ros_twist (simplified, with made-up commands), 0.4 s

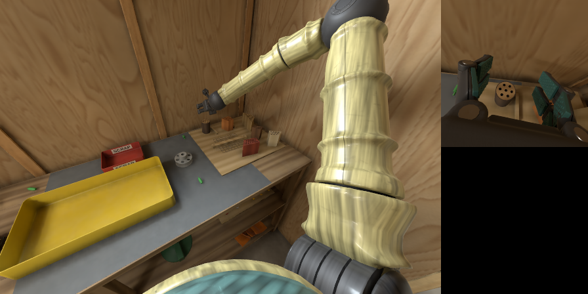R 913 -429 188, 83 -13 -54, -16 -99 -1, 81. Base. Head -31 39. Camera 124 -46 602, 66 -40 -63, -52 -85 0

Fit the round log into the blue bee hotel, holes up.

twist: {linear: {x: 0.004, y: -0.002, z: -0.018}, angular: {x: 0.00, y: 0.00, z: 0.00}}
gripper: {position: 0.081}
cmd_vel: {linear: {x: 0.000, y: 0.000}, angular: {z: 0.000}}
head: {pan: 0.00, tilt: 0.00}
